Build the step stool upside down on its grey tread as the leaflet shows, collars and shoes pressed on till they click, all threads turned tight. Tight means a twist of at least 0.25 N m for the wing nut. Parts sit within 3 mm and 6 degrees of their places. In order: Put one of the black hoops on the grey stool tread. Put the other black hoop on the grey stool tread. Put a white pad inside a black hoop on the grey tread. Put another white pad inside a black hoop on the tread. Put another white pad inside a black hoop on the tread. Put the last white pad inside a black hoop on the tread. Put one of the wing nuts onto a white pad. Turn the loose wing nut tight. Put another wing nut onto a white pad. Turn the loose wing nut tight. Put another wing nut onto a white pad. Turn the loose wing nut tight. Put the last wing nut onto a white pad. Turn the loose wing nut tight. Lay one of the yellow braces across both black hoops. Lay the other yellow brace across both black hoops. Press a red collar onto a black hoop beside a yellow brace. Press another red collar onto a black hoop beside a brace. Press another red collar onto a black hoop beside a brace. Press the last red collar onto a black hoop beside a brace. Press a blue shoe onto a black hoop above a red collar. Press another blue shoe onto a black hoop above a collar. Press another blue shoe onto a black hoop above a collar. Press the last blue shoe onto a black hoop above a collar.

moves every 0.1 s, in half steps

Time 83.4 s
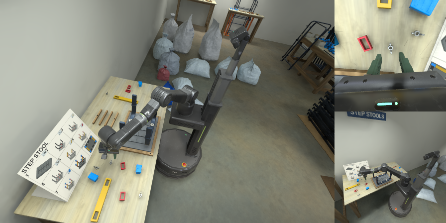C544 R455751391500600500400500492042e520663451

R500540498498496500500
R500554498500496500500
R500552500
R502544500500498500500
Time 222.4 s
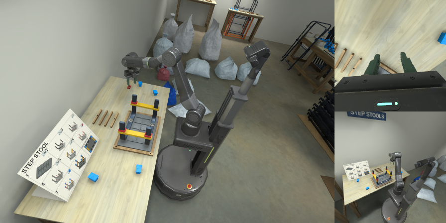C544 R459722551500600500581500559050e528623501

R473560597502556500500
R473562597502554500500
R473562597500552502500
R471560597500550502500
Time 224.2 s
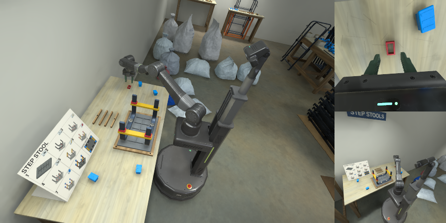C544 R445750597500600500600500491050e507667532

hold
hold
hold
R502518500
R502540500
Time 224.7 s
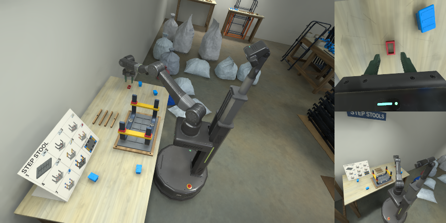C544 R445751597500600500600500491050e507667532

R504554500
R504554500
R504546500
R502532498
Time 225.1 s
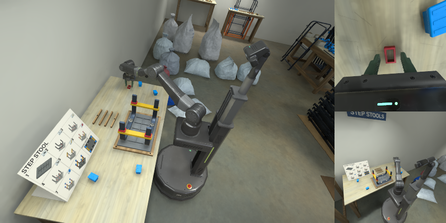C544 R446762597500600500600500491050e506672534

R502516498
hold
hold
R502496498500500500460
R502496498500500500460
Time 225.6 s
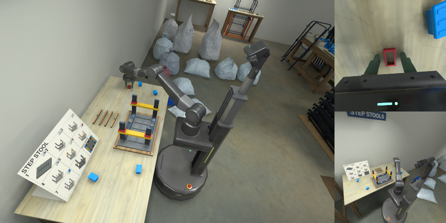C544 R446765597500600500600500491050e505673534

R500498498500500500460
hold
R502498498500500500469
hold
R502494498
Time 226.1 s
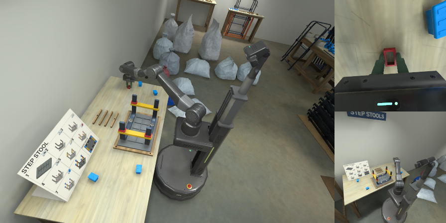C544 R446765597500600500600500491027e505674534

R502474498
R507450491500498500500
R523430468500490500500
R541422442500482500500
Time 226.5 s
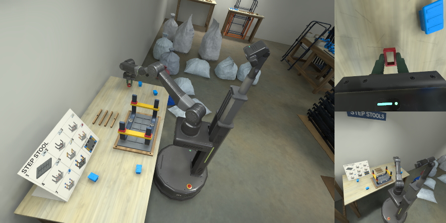C544 R448757594500600500600500494027e508665531

R551422425500476500500
R556430418500472500500
R558436414500466500500
R560436414500462498500
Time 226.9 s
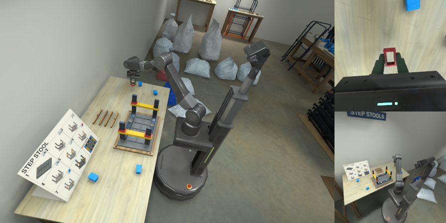C544 R459741577499600501599501515027e519640519

R560438414498460498500
R558438412498458498500
R560440412500456500500
R560440412500454500500
